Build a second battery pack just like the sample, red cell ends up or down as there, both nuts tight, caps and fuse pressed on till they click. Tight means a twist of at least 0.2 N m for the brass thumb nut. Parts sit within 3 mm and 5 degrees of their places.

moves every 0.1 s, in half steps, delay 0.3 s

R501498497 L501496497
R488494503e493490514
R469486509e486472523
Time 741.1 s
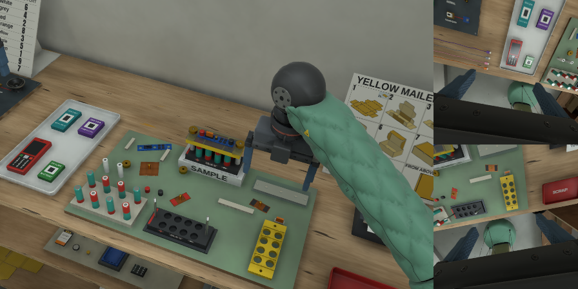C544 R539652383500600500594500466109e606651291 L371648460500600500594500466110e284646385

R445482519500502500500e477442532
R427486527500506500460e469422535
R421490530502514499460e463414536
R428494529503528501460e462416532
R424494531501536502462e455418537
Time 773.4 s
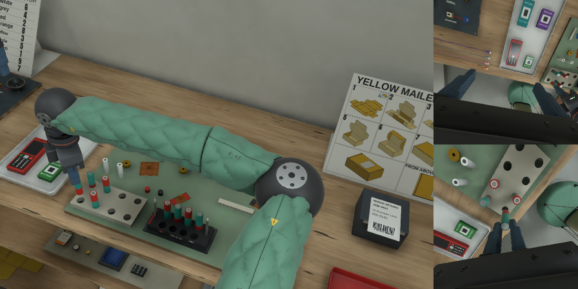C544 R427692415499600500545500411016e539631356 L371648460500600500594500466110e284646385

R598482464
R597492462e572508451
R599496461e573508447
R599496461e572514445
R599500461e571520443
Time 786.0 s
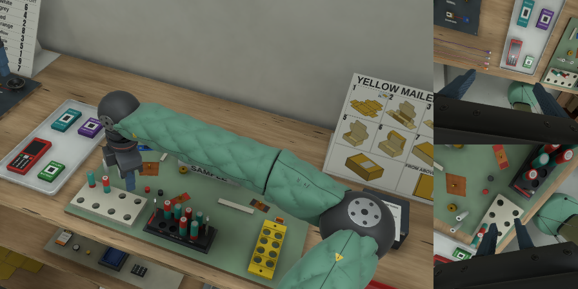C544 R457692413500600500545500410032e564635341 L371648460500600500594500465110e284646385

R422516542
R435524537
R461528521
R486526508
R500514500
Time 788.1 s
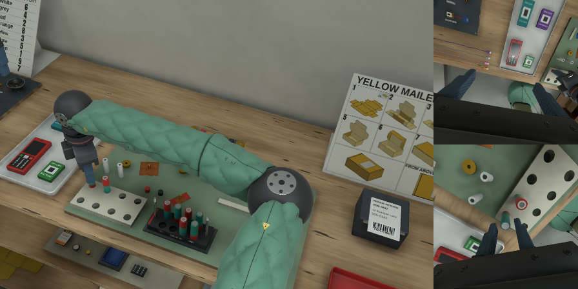C544 R430706428500600500545500410032e537642360 L371648460500600500594500466110e284646385

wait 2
R501474497
R503450497
R508426494
R518412486
R537410475
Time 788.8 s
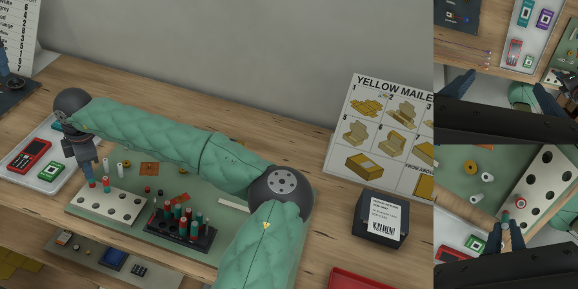C544 R430702428500600500545500410016e537641360 L371648460500600500594500466110e284646385

R556418463
R574438455
R581458450e564486457
R589474444
R588484442
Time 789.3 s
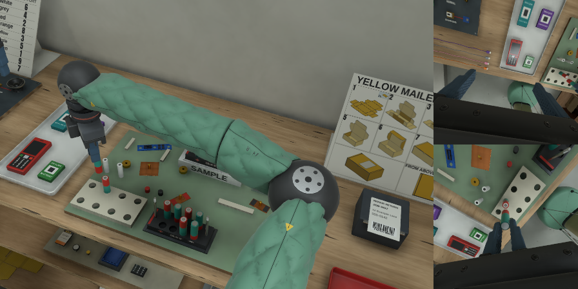C544 R440681422500600500545500411016e544631354 L371648459500600500594500466110e284646385

R591494443
R591498443
R591502443e572516440
R588508442e569514437
R580532448e559528446
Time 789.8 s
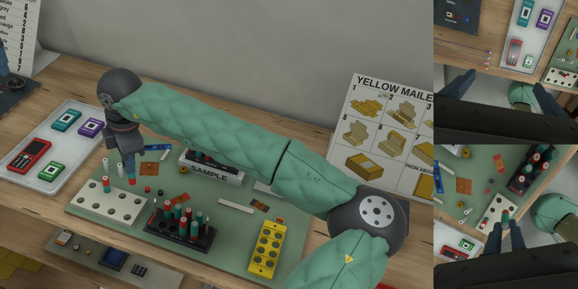C544 R463677408500600500545500410016e566629338 L371648459500600500594500466110e284646385

R567556458e551542456
R543574475e533548477
R522576486e515546495
R509564492
R502540495
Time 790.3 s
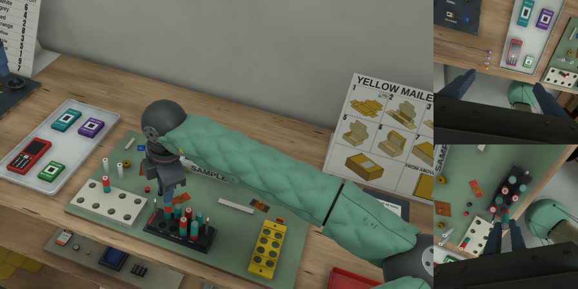C544 R484686395500600500545500410016e585634321 L371647459500600500594500466110e284646385

R500520496
hold
hold
hold
R502502499
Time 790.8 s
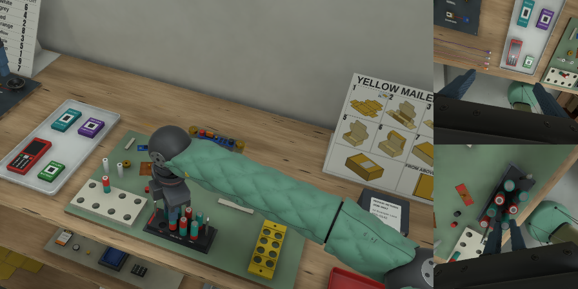C544 R486699394500600500544500410016e588642319 L371648460500600500594500466110e284646385

R500508500503500501500
R499510498
R501510497
R503512497
R501510497
hold
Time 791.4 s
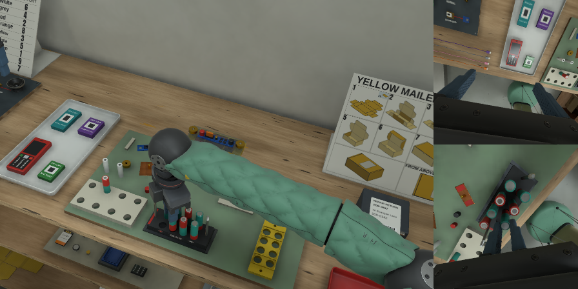C544 R486701394500600501545501410016e588643319 L371648460500600500594500466110e284646385

R501500497
hold
hold
R501496497500500500515
R501496497500500500505
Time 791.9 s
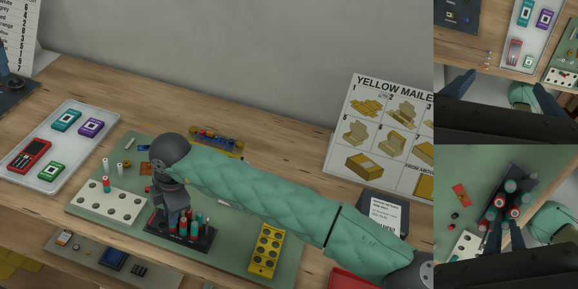C544 R486703394500600501545501410016e588644319 L371648460500600500594500466110e284646385

hold
hold
hold
hold
hold
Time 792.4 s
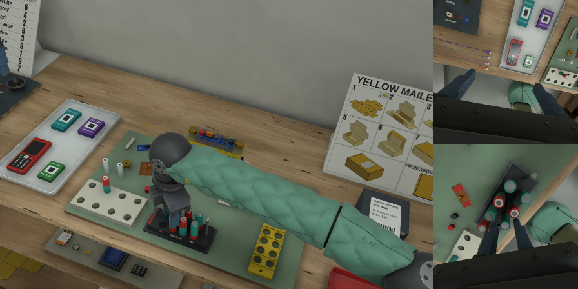C544 R486703394500600501545501410021e588644319 L371648459500600500594500466110e284646385

hold
R501474497
R496450500
R475442513e473472527
R450450530500500500511e451472552
R429468546e436482569
R415488555
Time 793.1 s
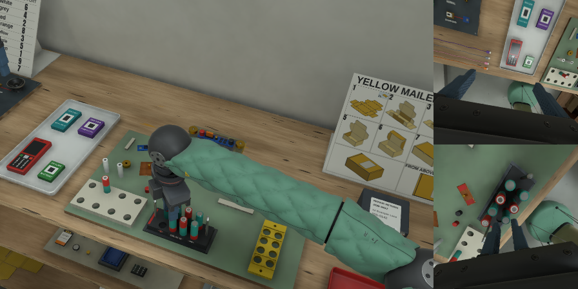C544 R485697395500600501544501410021e588642319 L371648459500600500594500466110e284646385

R410496559
R412498558
R411500556
R411504556e408506570
R418514553e413508562
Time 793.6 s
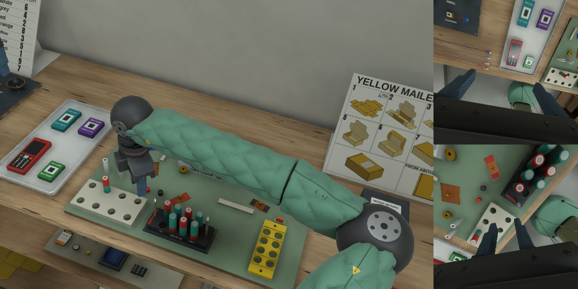C544 R464692409500600500544500410032e571637336 L371648460500600500594500466110e284646385

R430526546
R457534527
R484532509
R500518500
R501504497500500500500
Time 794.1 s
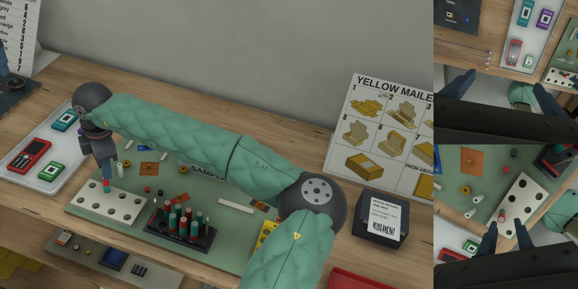C544 R442696423500600500545500410032e549638353 L371648460500600500594500466110e284646385

hold
hold
R501510497
R501522497
R501524497
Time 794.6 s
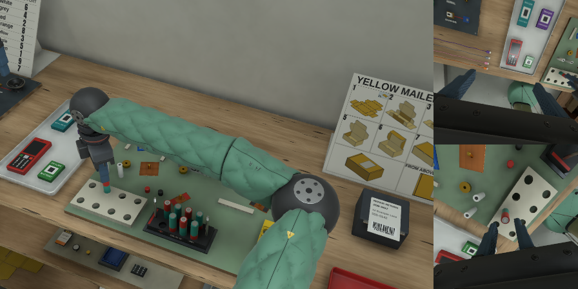C544 R441700424500600500544500410032e547640355 L371647459500600500594500466110e284646385

R501518497
R501508497
hold
hold
R501498497500500500468
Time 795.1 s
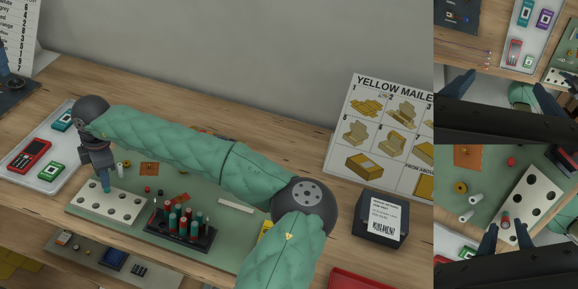C544 R441706424500600500544500410032e547643355 L371648460500600500594500466110e284646385

R501498497
hold
hold
hold
hold
hold
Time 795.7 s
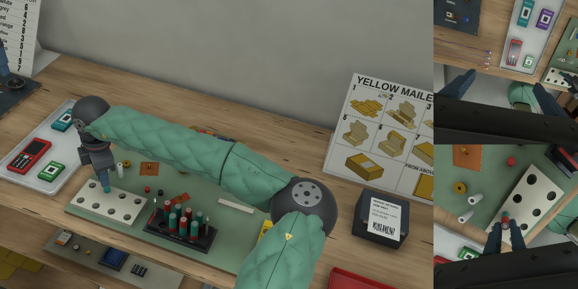C544 R441706424500600500544500410016e547643355 L371648460500600500594500466110e284646385

hold
R501472497
R501446497
R504418494
R512404488
R526398480
R543404468e524460474
R561424456e544466461
